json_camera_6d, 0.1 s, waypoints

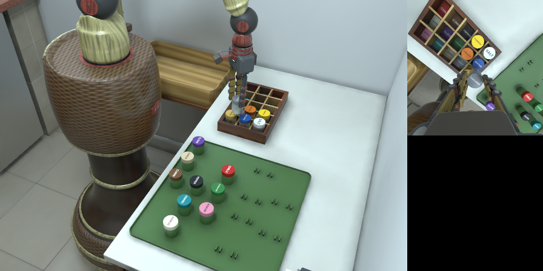R 118 -128 1371, 0 76 65, 35 61 -71, 39. Camera 1702, 0 -75 -66
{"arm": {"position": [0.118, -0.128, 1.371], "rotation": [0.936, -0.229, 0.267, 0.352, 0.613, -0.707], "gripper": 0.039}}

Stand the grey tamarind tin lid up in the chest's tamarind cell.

{"arm": {"position": [0.118, -0.151, 1.410], "rotation": [0.939, -0.227, 0.259, 0.344, 0.626, -0.699], "gripper": 0.036}}
